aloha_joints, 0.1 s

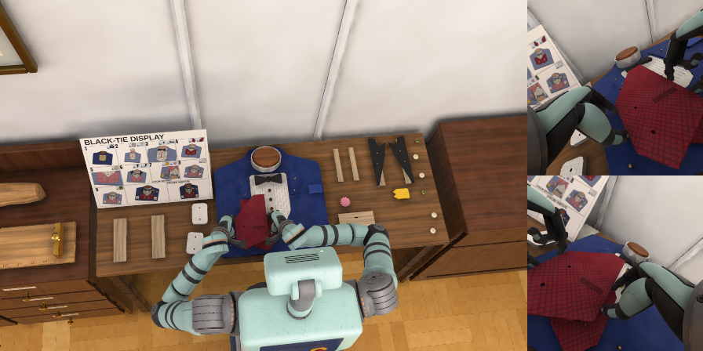R joints 49 27 -62 127 53 -115 130, 375 26 931, 2 33 -95, 100 0 2, 17, tips 11 19 104, 12 61 105, 6 36 60. L joints 11 34 -20 140 56 -106 86, 375 148 932, 3 -32 -95, -100 -2 -3, 20, tips 10 -17 104, 12 -63 105, 6 -36 60. Torso joints 281. Base. Camera -230 171 2761, 40 -7 -91, -11 -99 3
[0.194, 0.586, -0.349, 2.449, 0.976, -1.842, 1.507, 0.24, 0.010, -0.017, 0.104, 0.012, -0.063, 0.105, 0.006, -0.036, 0.060, 0.849, 0.464, -1.078, 2.211, 0.928, -1.999, 2.275, 0.22, 0.011, 0.019, 0.104, 0.012, 0.061, 0.105, 0.006, 0.036, 0.060, 0.281, 0.000, 0.000, 0.000]

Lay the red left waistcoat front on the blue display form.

[0.191, 0.587, -0.348, 2.448, 0.977, -1.834, 1.503, 0.22, 0.013, -0.019, 0.104, 0.013, -0.062, 0.105, 0.006, -0.036, 0.061, 0.852, 0.456, -1.081, 2.206, 0.927, -1.999, 2.275, 0.23, 0.013, 0.018, 0.104, 0.013, 0.061, 0.106, 0.006, 0.036, 0.060, 0.281, 0.000, -0.045, 0.000]
